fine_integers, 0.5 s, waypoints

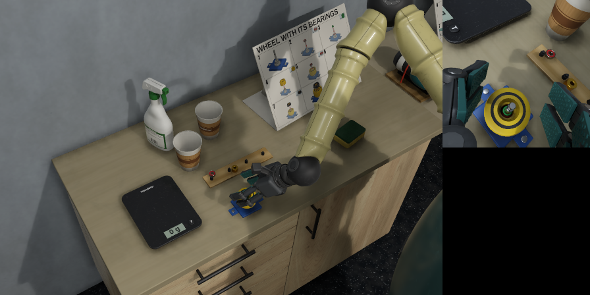R 657 3 76, 69 15 -71, 23 -97 1, 76. Base. Camera 188 761 1252, 39 -54 -75, -81 -58 0
65663,296,7577,-28151,-3279,-11588,7634,0,0,0

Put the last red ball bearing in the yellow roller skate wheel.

69441,-482,10372,-29409,1587,-12674,6936,19,1,-2
